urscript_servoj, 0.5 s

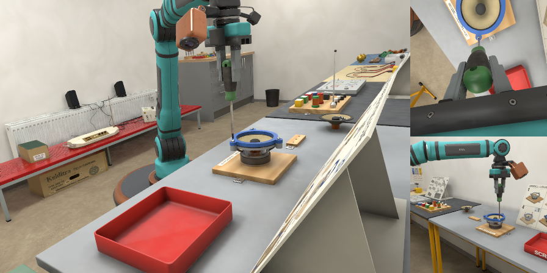R joints 13 14 74 0 92 68, 776 -169 261, 0 0 -100, 99 15 0, 32. Camera 1368 -647 346, -80 53 -30, 57 82 -8
servoj([0.2329, 0.2400, 1.2993, 0.0032, 1.6017, 1.1894])
rq_move(180)

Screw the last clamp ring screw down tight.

servoj([0.2332, 0.2389, 1.2994, -0.0011, 1.5977, -0.0328])
rq_move(203)
